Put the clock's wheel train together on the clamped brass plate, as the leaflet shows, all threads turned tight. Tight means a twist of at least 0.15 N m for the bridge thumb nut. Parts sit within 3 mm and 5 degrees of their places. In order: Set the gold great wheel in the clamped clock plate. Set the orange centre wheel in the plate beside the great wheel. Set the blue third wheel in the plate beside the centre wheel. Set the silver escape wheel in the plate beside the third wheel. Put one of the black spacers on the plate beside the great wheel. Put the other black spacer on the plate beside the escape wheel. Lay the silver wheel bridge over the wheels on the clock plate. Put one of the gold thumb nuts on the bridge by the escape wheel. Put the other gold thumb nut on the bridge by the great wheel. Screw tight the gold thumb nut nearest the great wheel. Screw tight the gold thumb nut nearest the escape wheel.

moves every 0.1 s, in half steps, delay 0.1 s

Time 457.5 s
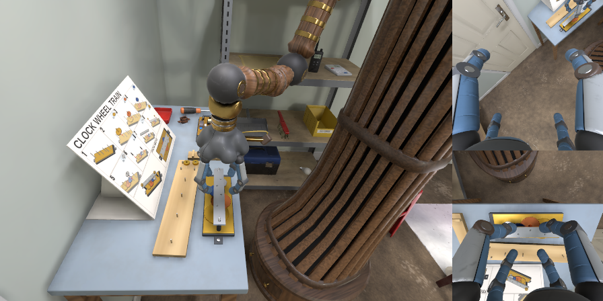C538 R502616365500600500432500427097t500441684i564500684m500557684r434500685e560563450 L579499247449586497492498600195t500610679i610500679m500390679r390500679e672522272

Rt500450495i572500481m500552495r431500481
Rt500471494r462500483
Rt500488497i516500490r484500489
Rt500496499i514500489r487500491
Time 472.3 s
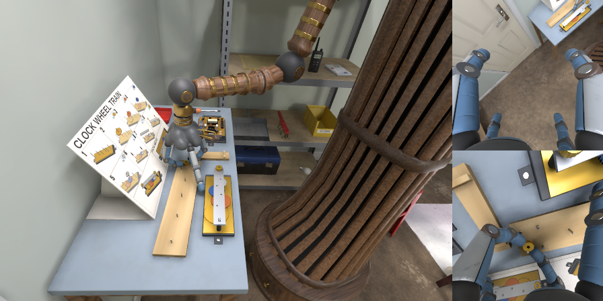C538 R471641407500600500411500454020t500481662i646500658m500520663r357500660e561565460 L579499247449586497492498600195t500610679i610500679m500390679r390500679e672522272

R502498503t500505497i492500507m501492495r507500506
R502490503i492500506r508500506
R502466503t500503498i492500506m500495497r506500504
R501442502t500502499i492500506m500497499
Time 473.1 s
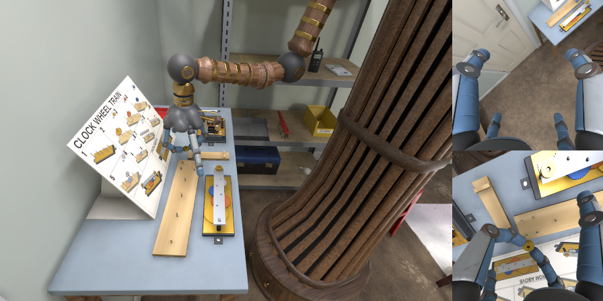C538 R472620403495600497412495453018t500481662i628500671m500519663r372500671e564565460 L579499247449586497492498600195t500610679i610500679m500390679r390500679e672522272

R544456427483492524500t500504498i492500504
R547466418480492524500t500504497m500493495r506500503
R546474413482494520500i496500502r507500503
R547480410486492515500t500505497i495500502r507500503
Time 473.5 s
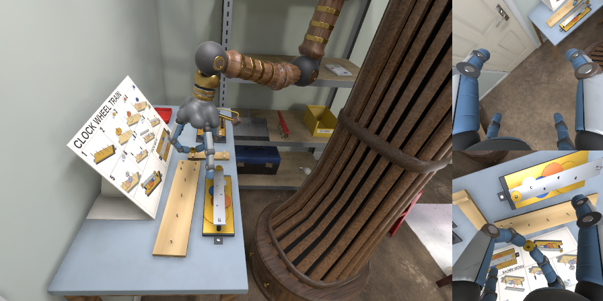C538 R482611385479596484417474451018t500481662i620500675m500519662r380500675e576567459 L579499247449586497492498600195t500610679i610500679m500390679r390500679e672522272

R544490410490492507500
R545500407494492499500
R543510408501492492500
R542518411511492485500
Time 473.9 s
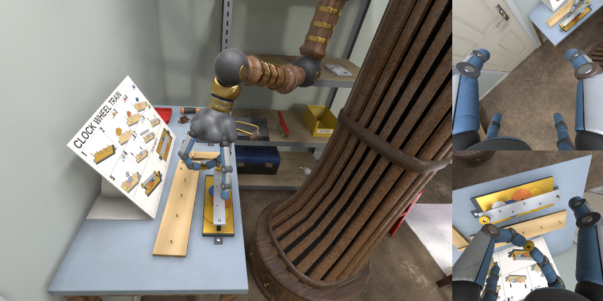C538 R491611364479596480420472447017t500482662i616500677m500519662r384500676e571567456 L579499247449586497492498600195t500610679i610500679m500390679r390500679e672522272

R541524412518492480500
R539528416521492478500e394460433
R534534427521494478500
R526538443519494482500
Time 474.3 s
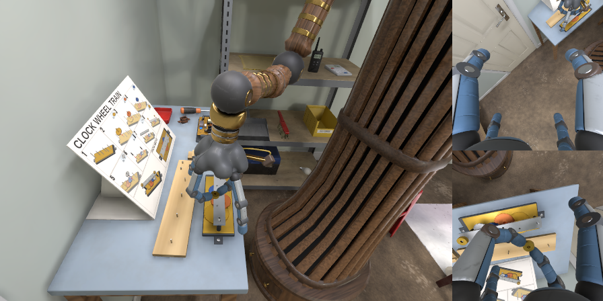C538 R500619345495600495420493440017t500482662i616500677m500519662r384500676e551559442 L579499247449586497492498600195t500610679i610500679m500390679r390500679e672522272

R517538466510496490500
R509534489502500496500
R506520501
hold
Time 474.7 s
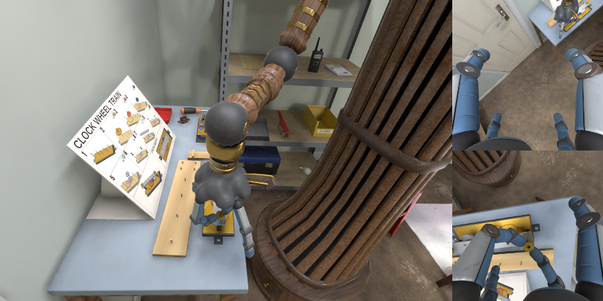C538 R503626340499600501421500439017t500482662i616500677m500519662r384500676e546555435 L579499247449586497492498600195t500610679i610500679m500390679r390500679e672522272

Rt500504497m499494497
Rt500502499i501500500m499497499r499500500
Ri506500498m499498499r495500498
R500500503i508500496r492500496
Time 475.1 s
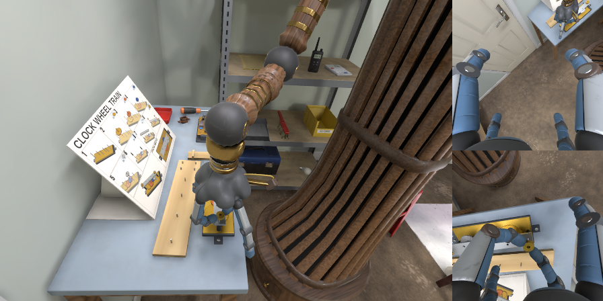C538 R503626340500600500421500439018t500481663i618500676m499520663r382500676e546555435 L579499247449586497492498600195t500610679i610500679m500390679r390500679e672522272

R499502506i508500496m500497498r492500496
R499506506i506500496m501496498r494500497
R501508504r496500498
R501508504
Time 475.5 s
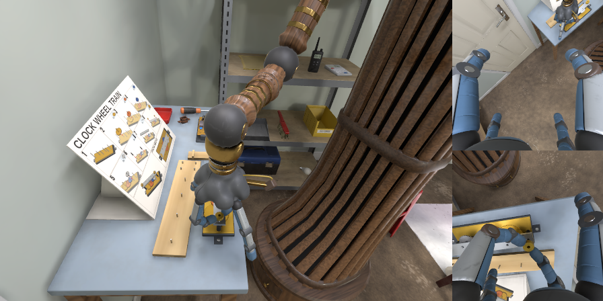C538 R502627341500600500421500439018t500482663i626500672m500520663r374500672e547555435 L579499247449586497492498600195t500610679i610500679m500390679r390500679e672522272

R501510502
R501510502i502500499r498500499
R501506502
hold
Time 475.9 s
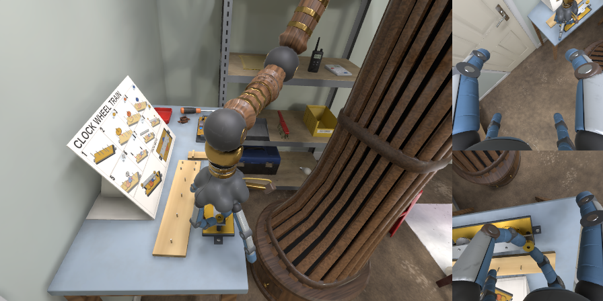C538 R502629340500600500421500439018t500481662i628500670m500519662r372500671e547555435 L579499247449586497492498600195t500610679i610500679m500390679r390500679e672522272

Ri499500501m500496498r501500500
Rt500503498i496500502m500495497r503500502
Ri494500504r505500503
Rt500502499i498500501m500498499r501500501
Rt500500501i503500498m500500501r498500499
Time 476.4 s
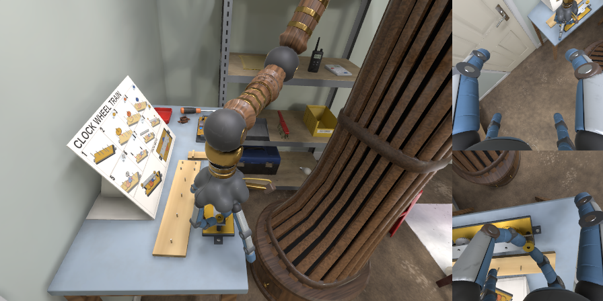C538 R502630340500600500421500439018t500481662i624500673m500519662r375500673e547555435 L579499247449586497492498600195t500610679i610500679m500390679r390500679e672522272

Rt500499500m500501500r497500498
Rt500498500m500502500
R502498503t500497500m500503500
Rt500496500m500504500
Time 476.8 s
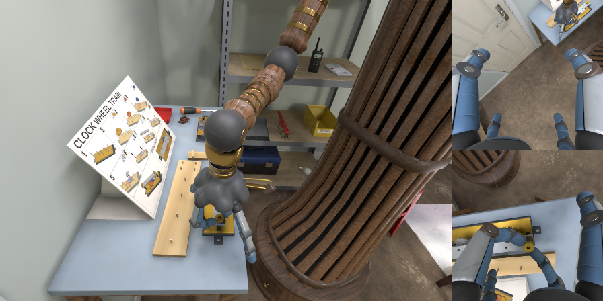C538 R502630340500600500421500439022t500479663i628500670m500521663r372500671e547555435 L579499247449586497492498600195t500610679i610500679m500390679r390500679e672522272

R501494502t500495500i508500495m500505500r492500494
R500490503i512500492m500503500r487500491
R501476504i514500490r487500491
R502462503i510500492r490500493
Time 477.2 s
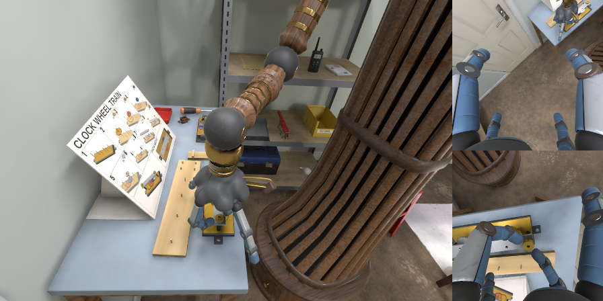C538 R502627341500600500421500439031t500474663i639500663m500525663r361500663e547555436 L579499247449586497492498600195t500610679i610500679m500390679r390500679e672522272

R501454502i506500495r494500495
R501452502i504500497
R501464502r498500498
hold
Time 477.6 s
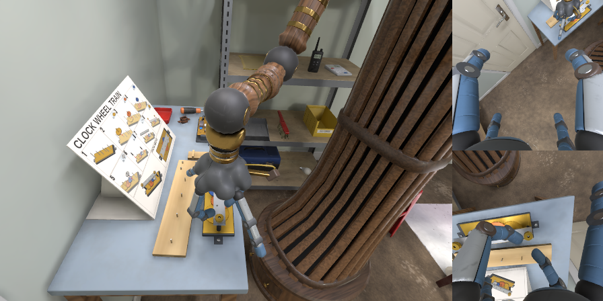C538 R502618341499600500421499439031t500474663i646500657m500525663r355500658e546555436 L579499247449586497492498600195t500610679i610500679m500390679r390500679e672522272

hold
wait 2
Rt500496504i498500502m500505504r502500502
Rt500477514i489500508m500521512r511500508
Rt500449519i476500516m500550519r524500516
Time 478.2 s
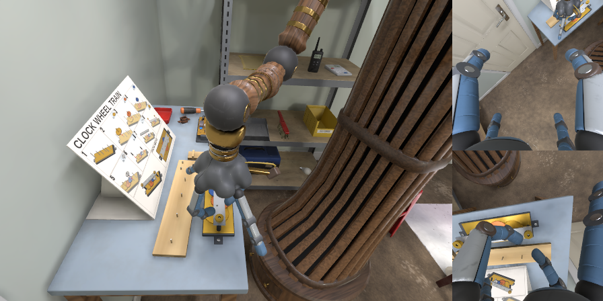C538 R502618340500600500421500439037t500471666i645500659m500528665r355500659e546555435 L579499247449586497492498600195t500610679i610500679m500390679r390500679e672522272

Rt500436513i470500517m500570513r530500517
Rt500448502i476500512m500562502r524500512
Rt500466496m500537496
hold
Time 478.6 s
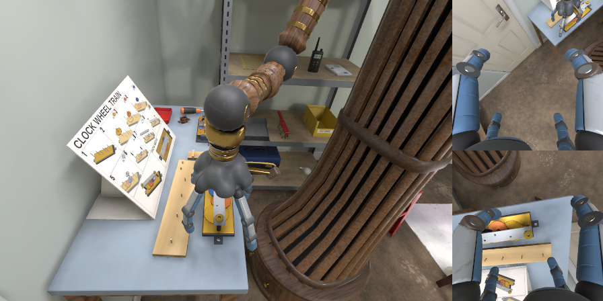C538 R502618340500600500421500439180t500401682i613500677m500601681r387500677e546555435 L579499247449586497492498600195t500610679i610500679m500390679r390500679e672522272

Rr502500501
Rt500497499
R501498504500492500500t500512500i494500501m500495500r507500501
R502498503500478500500t500513500i488500501m500490500r512500501
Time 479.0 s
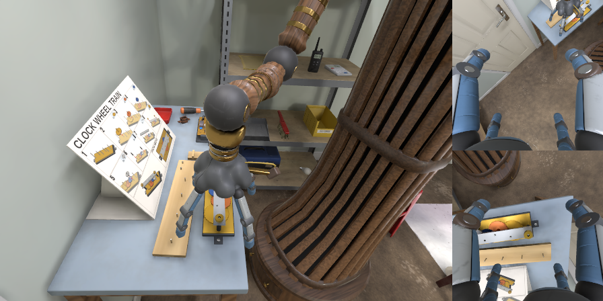C538 R502618340500600500421500438195t500390679i610500679m500609679r390500678e546555436 L579499247449586497492498600195t500610679i610500679m500390679r390500679e672522272

R501498502500466500500t500511500i488500500m500489500r512500500
R500498503500454500500t500506499i490500499m500490499r511500499
R500498503500446500500t500504499i490500499m500490499r510500499
R501498502500444500500t500504500i489500500m500489500r511500500
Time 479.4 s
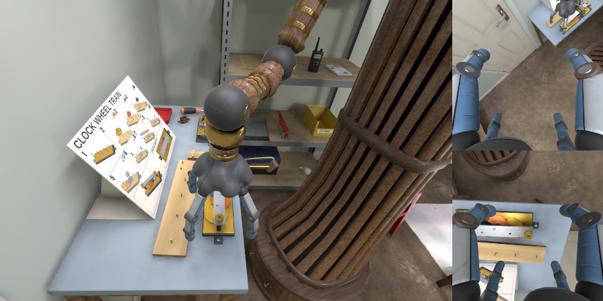C538 R502618341500600500444500417170t500406679i595500679m500595679r406500679e544554436 L579499247449586497492498600195t500610679i610500679m500390679r390500679e672522272

R501498502499444498500t500506500i488500500m500488500r512500500
R502498503499444498500t500507500i488500500m500488500r513500500
R502498503500444500500t500508500i488500500m500488500r512500500e479490505
R501498502500444500500t500508500i488500500m500488500r512500500
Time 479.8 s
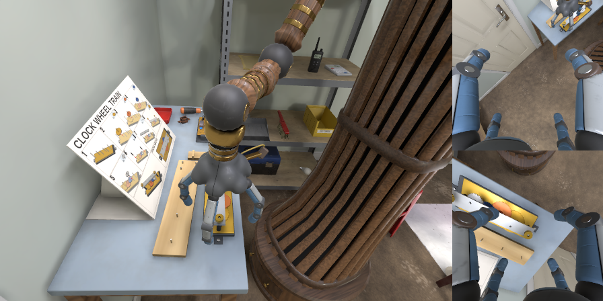C538 R502618340500600500485500401148t500413679i580500679m500580679r421500679e541553438 L579499247449586497492498600195t500610679i610500679m500390679r390500679e672522272

R500498503500444500500t500508500i488500500m500488500r512500500
R502498503500444500500t500509500i488500500m500488500r512500500
R501498502500444500500t500509500i488500500m500488500r512500500
R501498502500444500500t500509500i488500500m500488500r512500500
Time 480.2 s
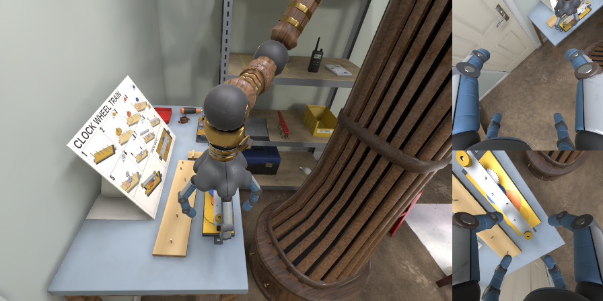C538 R502618340500600500529500404122t500424679i566500679m500566679r435500679e537552439 L579499247449586497492498600195t500610679i610500679m500390679r390500679e672522273

R501498502500444500500t500511500i488500500m500488500r512500500
R501498504499444498500t500512500i488500500m500488500r512500500
R501498504499444498500t500512500i488500500m500488500r512500500
R501498502500444500500t500512500i488500500m500488500r512500500
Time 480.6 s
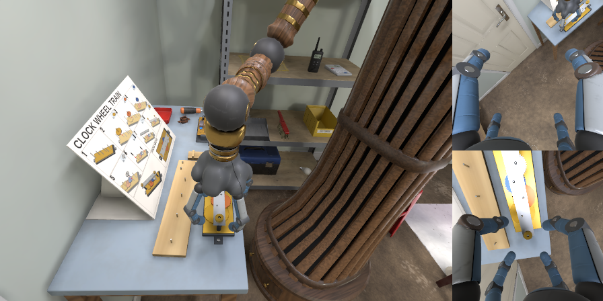C538 R502618340500600500567500426094t500438679i551500679m500551679r450500679e534550440 L579499247449586497492498600195t500610679i610500679m500390679r390500679e672522272

R501498502500446500500t500512500i488500500m500488500r512500500
R501498502500446500500t500512500i488500500m500488500r512500500e473486504
R502498503500444500500t500512500i488500500m500488500r512500500
R500498503499444498500t500512500i487500500m500487500r512500500
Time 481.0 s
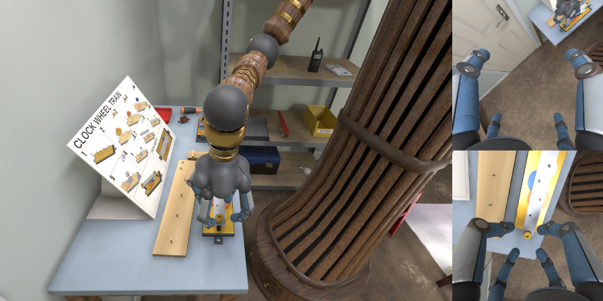C538 R502618340500600500592500461064t500454679i537500679m500537679r464500679e529548441 L579499247449586497492498600195t500610679i610500679m500390679r390500679e672522272

R501498502499444498500t500512500i489500500m500489500r506500500
R500498503500444500500t500512500i494500500m500494500r506500500
R502498503500444500500t500512500i496500500m500496500
R502498503499444498500t500502499i495500498m500495498r506500498
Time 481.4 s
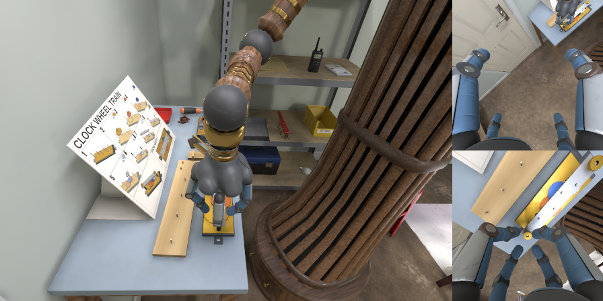C538 R502618340500600501600500505037t500469679i526500679m500526679r473500679e524545442 L579499247449586497492498600195t500610679i610500679m500390679r390500679e672522272

R501498502497444500500t500501500i499500500m500499500r502500500
R500498503498444501500t500501500i499500499m500499499r502500499
R500498503500444500500t500506499i496500498m500495498r505500498
R502498503500444500500t500501500i501500500m500501500r499500500
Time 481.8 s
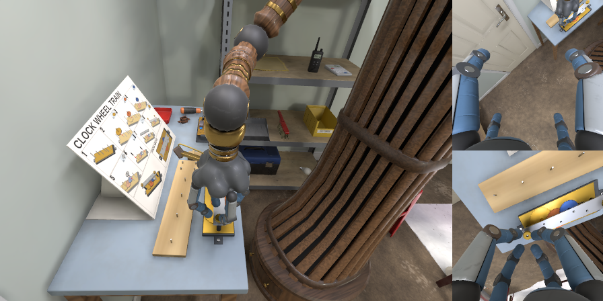C538 R502618340500600500588500547030t500473679i523500678m500523678r477500678e520542443 L579499247449586497492498600195t500610679i610500679m500390679r390500679e672522272

R501496502500444500500t500501500i499500500m500499500r501500500
R502498503499444498500t500501501i503500501m500503501r497500501
R500504503499454498500
R500514503500478500500t500501500
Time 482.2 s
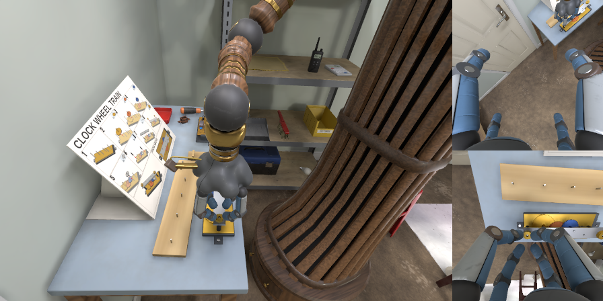C538 R502618340500600500561500580028t500475679i523500678m500523678r477500678e516538444 L579499247449586497492498600195t500610679i610500679m500390679r390500679e672522272

R502522503
R502526503
R501524502
R502516503
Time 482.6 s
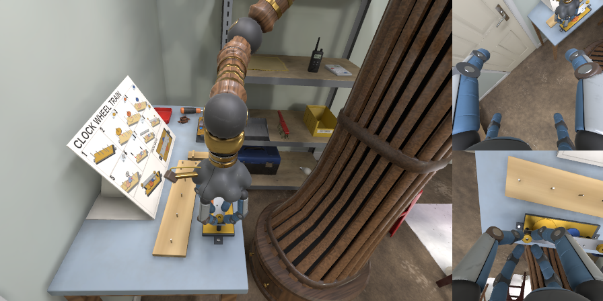C538 R502623340500600500556500583028t500476679i524500679m500524679r476500679e517539443 L579499247449586497492498600195t500610679i610500679m500390679r390500679e672522272

R502508503
hold
hold
R501498502
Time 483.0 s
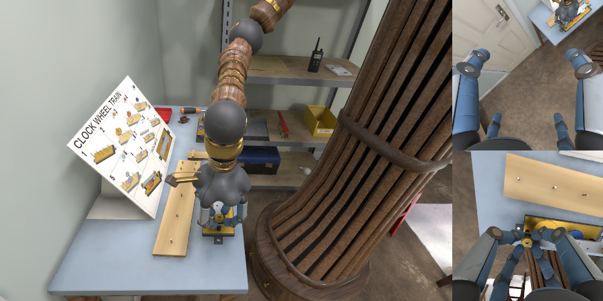C538 R502625340500600500556500583028t500476679i524500679m500524679r476500679e517539443 L579499247449586497492498600195t500610679i610500679m500390679r390500679e672522272

hold
Rt500505500i496500500m500495500r504500500
hold
R501498502500506500500t500505500i495500500m500495500r505500500
R501498502500514500500t500505500i495500500m500495500r505500500
R502498503500536500500t500499500i495500500m500499500r502500500
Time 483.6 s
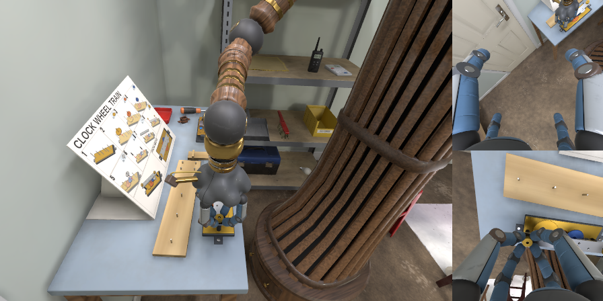C538 R502625340500600500559500581020t500481679i520500679m500520679r480500679e518540442 L579499247449586497492498600195t500610679i610500679m500390679r390500679e672522272

R502498503500570500500t500502499i498500499m500497499r502500499
R502500503500596500500t500505497i495500496m500493496r507499496
R502500503500604500500t500509496i491501494m499488494r511499494e531520492
R501500502500604503500t500510495i488501494m499487493r513499493
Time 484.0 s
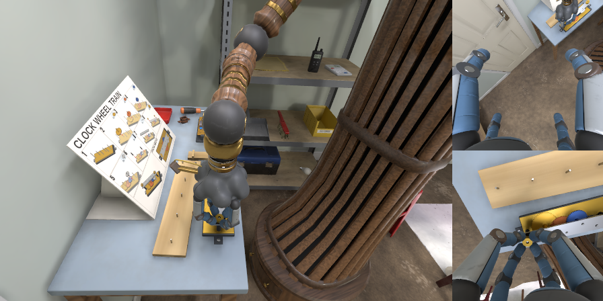C538 R502625340501600500594499535018t500481679i519499678m501519679r481500679e524545442 L579499247449586497492498600195t500610679i610500679m500390679r390500679e672522272

R501498502501604502500i489501494
R501498502500604500500
R501498502500604500500
R501498502501604502500
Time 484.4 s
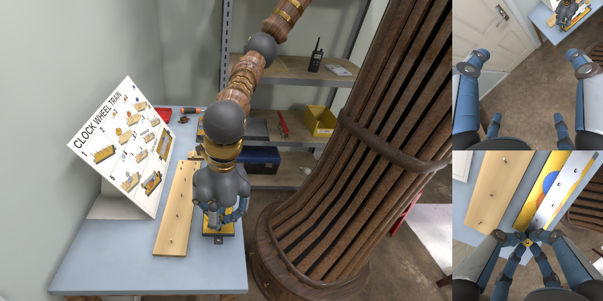C538 R502625340501600500590499456017t500482679i518499678m501519679r481501679e533550440 L579499247449586497492498600195t500610679i610500679m500390679r390500679e672522272

R501498502501602502500
R501498502500600503500
R501498502500598503500
R500498503500598500500
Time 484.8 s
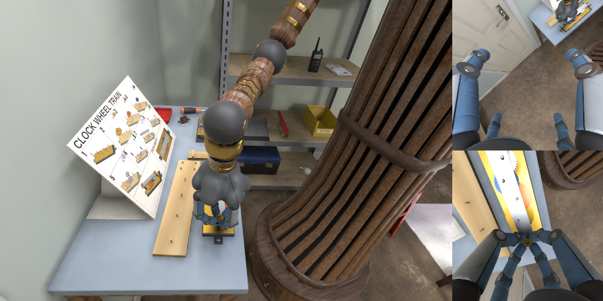C538 R502625340500600500532500405017t500482679i518499678m501519679r481501678e540553438 L579499247449586497492498600195t500610679i610500679m500390679r390500679e672522272

R500498503500600500500i489502494m498488493r511498494e514504488
R501498502500600500500
R500498503500598500500
R500496503500598500500
